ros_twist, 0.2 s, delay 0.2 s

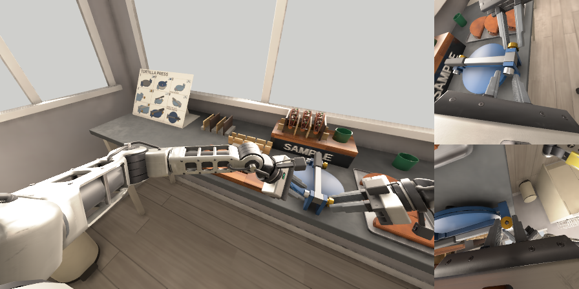R 496 -147 61, 0 76 -65, -99 7 8, 24. L 504 -61 59, 32 -72 -61, -86 5 -51, 26. Base. Head 24 34. Camera 120 36 437, 75 34 -56, 41 -91 0

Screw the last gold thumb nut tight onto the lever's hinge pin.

right_twist: {linear: {x: -0.008, y: 0.002, z: 0.003}, angular: {x: -0.12, y: -1.61, z: 0.00}}
right_gripper: {position: 0.000}
left_twist: {linear: {x: -0.003, y: 0.000, z: 0.005}, angular: {x: 0.07, y: 1.58, z: -0.02}}
left_gripper: {position: 0.026}
cmd_vel: {linear: {x: 0.000, y: 0.000}, angular: {z: 0.00}}
head: {pan: 0.00, tilt: 0.00}
